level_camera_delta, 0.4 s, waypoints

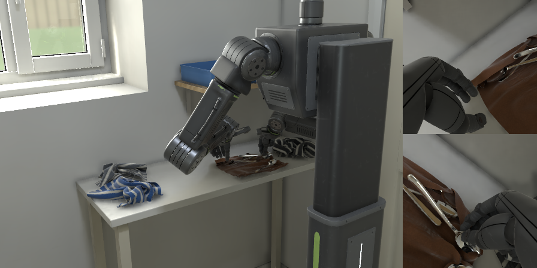R 238 581 1645, -2 100 5, -24 -5 97, 0, tips 13 44 103, 20 54 105, 5 56 105, -9 35 47, -18 35 42. L 71 548 1535, 15 97 21, 38 14 -91, 23, tips 12 -21 104, 18 -57 105, 4 -58 105, -11 -58 102, -24 -59 92. Base. Camera 1420, -1 29 96, 100 3 0

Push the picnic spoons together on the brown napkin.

R492490506500486500500t501507496i499496499m500495498r500500500l501499501 L500499500500500500499t500499500i500501500m500501500r500499500l500500500 B500500500
